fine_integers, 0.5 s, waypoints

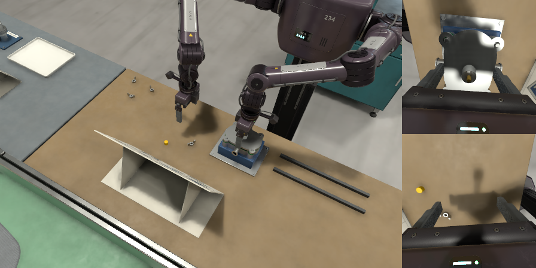R 465 -341 92, 0 0 -100, -100 2 0, 110. L 478 -80 108, 0 0 -100, 100 -1 0, 96. Base. Camera 1259 100 1088, -56 -26 -78, -48 87 5
46515,-34090,9159,22022,-22387,-30,10976,47753,-8048,10764,-22313,-22079,41,9576,0,0,0

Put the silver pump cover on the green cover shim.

46513,-34087,9147,22012,-22381,-11,10976,47749,-8042,10366,-22294,-22061,62,10973,-14,9,1
